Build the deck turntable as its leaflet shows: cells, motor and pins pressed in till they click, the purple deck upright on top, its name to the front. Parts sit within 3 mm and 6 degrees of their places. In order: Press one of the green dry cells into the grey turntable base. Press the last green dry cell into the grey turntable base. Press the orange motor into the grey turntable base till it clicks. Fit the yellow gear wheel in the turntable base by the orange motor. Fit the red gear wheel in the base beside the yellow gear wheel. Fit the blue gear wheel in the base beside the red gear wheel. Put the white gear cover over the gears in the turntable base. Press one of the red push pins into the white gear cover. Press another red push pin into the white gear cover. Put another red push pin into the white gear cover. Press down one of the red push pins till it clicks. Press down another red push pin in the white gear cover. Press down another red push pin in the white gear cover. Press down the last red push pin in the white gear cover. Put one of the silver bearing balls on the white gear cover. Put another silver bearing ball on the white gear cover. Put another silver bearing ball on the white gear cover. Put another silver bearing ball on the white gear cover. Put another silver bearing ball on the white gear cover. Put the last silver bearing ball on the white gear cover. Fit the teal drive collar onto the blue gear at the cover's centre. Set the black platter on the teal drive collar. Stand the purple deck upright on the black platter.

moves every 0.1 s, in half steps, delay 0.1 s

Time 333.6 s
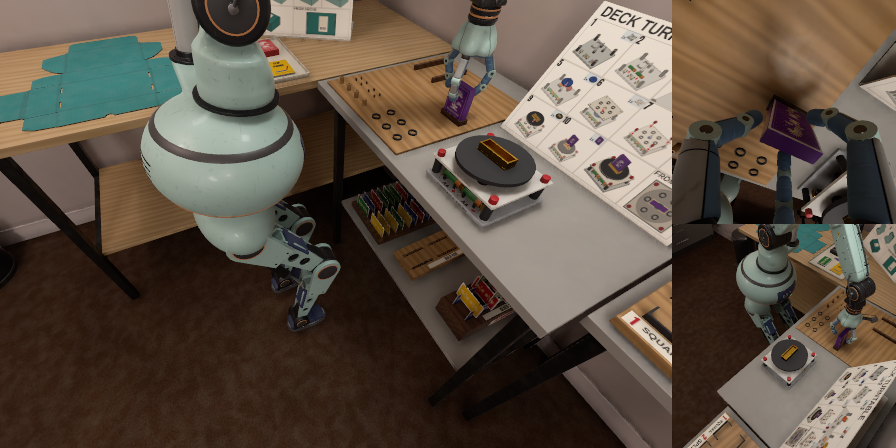C550 R576598440499600500543500410056t500465647i532518646m469518646e517472426

Rt500505500i496498500m504498500
Rt500505500i496498500m504498500
Rt500505500i496498500m504498500
Rt500500499i496498500m504498500
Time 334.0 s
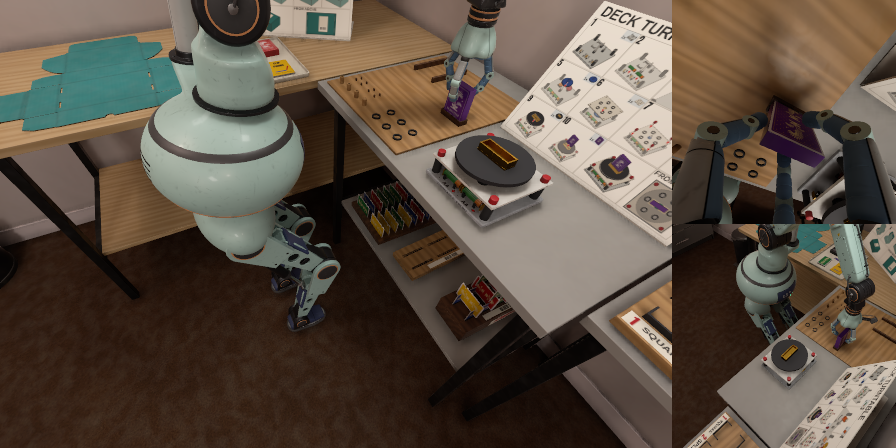C550 R576598440500600500543500410045t500471647i527516646m473515646e517472426

Rt500499500i496498500m504498500
Ri496498500m504498500
Ri496498500m504498500
Ri496498500m504497500
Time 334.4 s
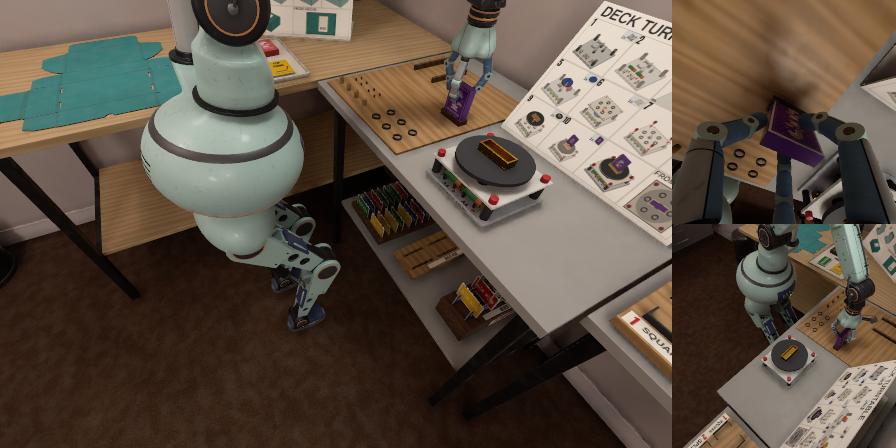C550 R576598440500600500543500410039t500470647i523513646m478513646e517472426

Ri496497500m504497500
Ri496497500m504497500
Ri496497500m504498500
Ri496498500m504498500
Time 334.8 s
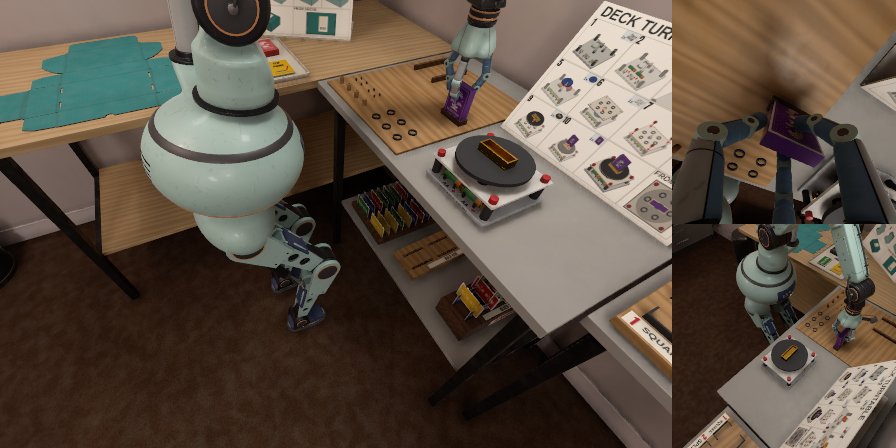C550 R576598440500600500543500410031t500470647i518510646m483510647e517472426

Ri496498500m504498500
Rt500504499i496498498m504498498
Rt500512496i487493493m513493493
Rt500518493i479488487m521488487
Rt500519492i477488485m523488485
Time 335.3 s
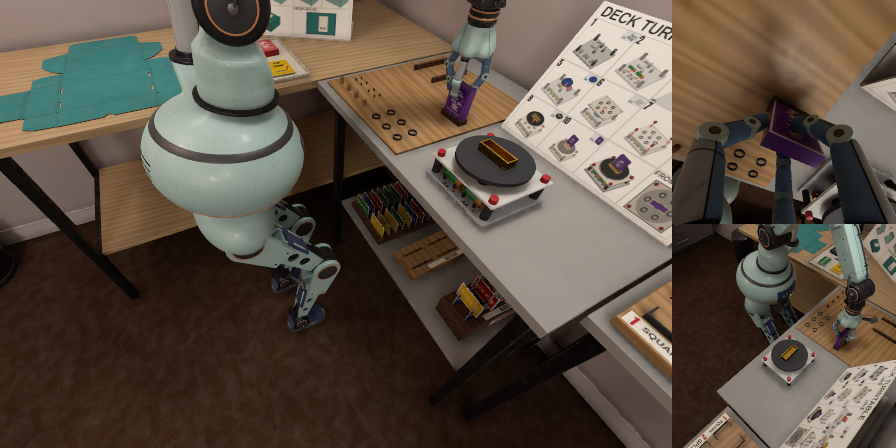C550 R576598440500600500543500410024t500474646i515507646m485507646e517472426

Ri476490485m524489484
Rt500516493i475490484m526490483
Ri475491484
R500498498m526491483
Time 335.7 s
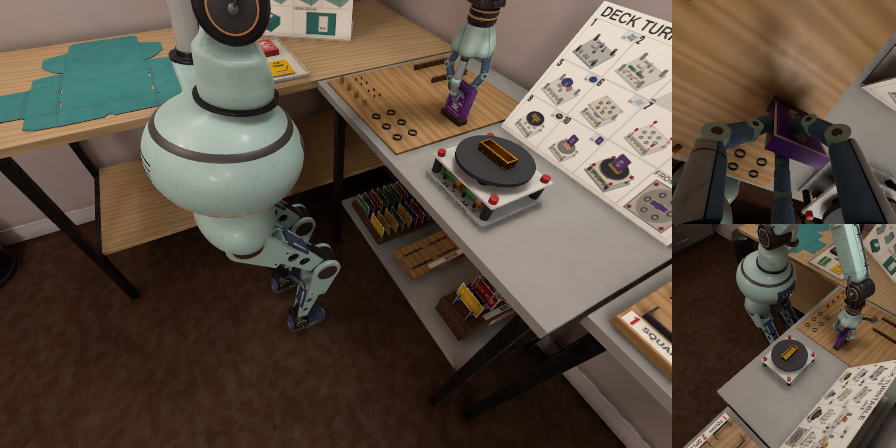C550 R576598440500600500543500410020t500477645i515505645m486505645e517472426

R500484498i474491484
R501466496
R499442485500500498500t500512495i473491483m527491483
R497426469501500496500
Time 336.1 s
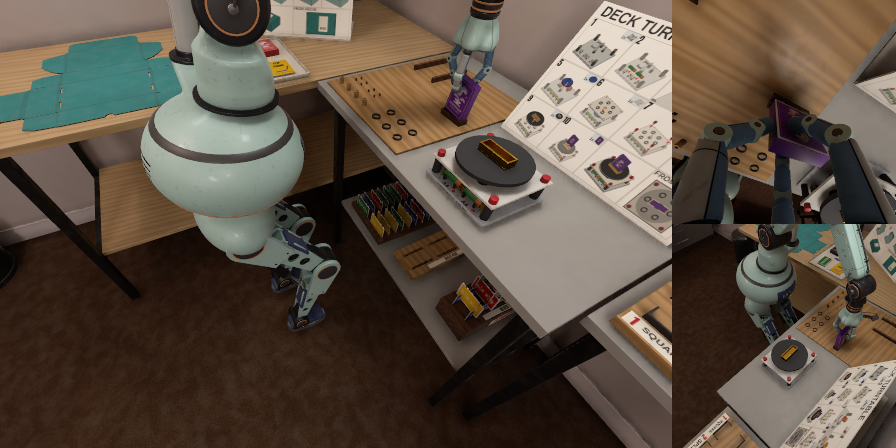C550 R576593439500600500543500410018t500480644i515506645m486506645e515471426

R495426441501500494500
R496434419504500493500t500511495i473492483m528492483
R496448404504500493500
R495460398502500492500i472492482m528492482
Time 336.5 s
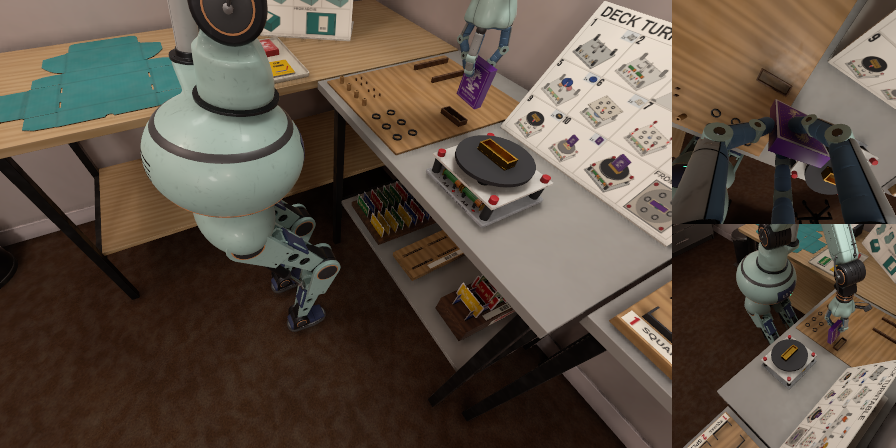C550 R575577425505600503543500410018t500480644i514506645m486506645e505462419

R494470394502500492500
R494476394502502490500t500510495i472493483m528493483
R496482392502502490500
R494490394502500492500i473494483
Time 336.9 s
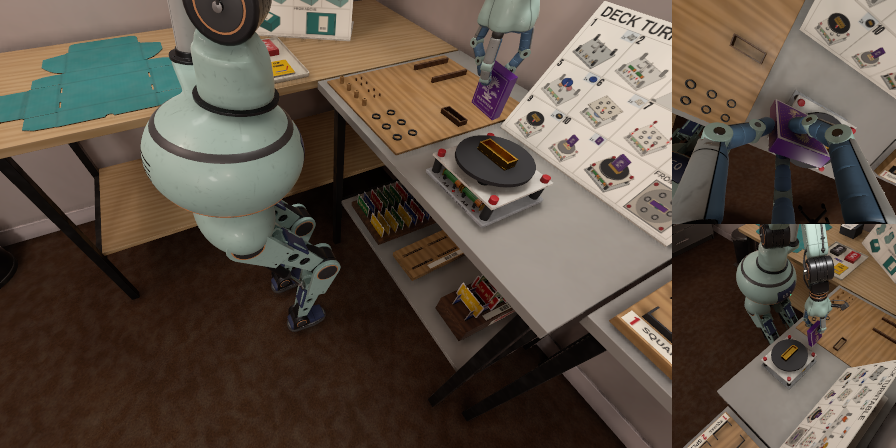C550 R574571402512599505542500409018t500480644i514506645m486506645e498457411

R495496398500500492500t500509496i473494484m528494483
R497504409500502492500
R497512436501502494500t500508497i472494483
R497518460501500496500
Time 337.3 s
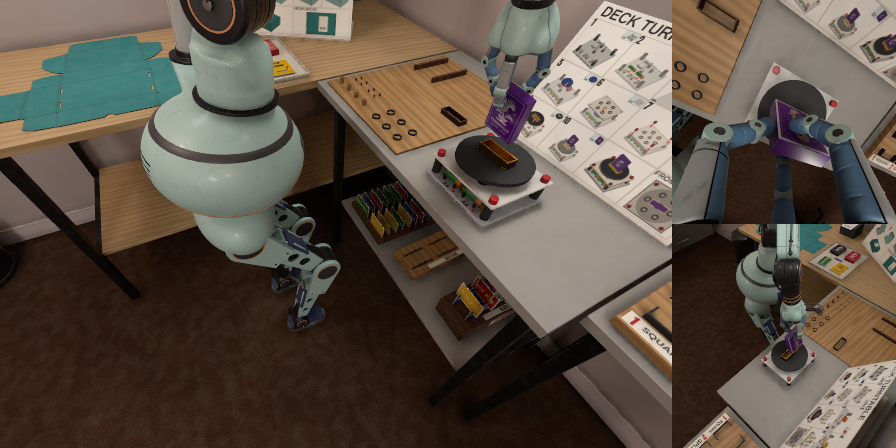C550 R573571382518598507542499409018t500480644i514507645m486507645e497457404

R498512481
Rt500507497
Ri472494483
Rm529494483
